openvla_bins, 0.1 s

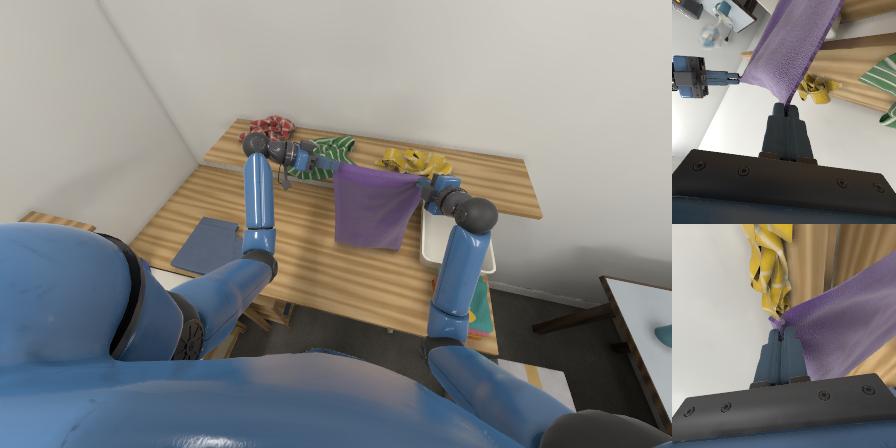R 253 -118 659, -14 -45 88, -10 89 44, 4. L -4 -178 689, 92 12 38, -25 -57 78, 3. Base. Camera 1716, 0 -57 -82

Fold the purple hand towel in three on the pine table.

127 135 129 127 128 127 13 127 135 129 128 128 128 11 128 128 128
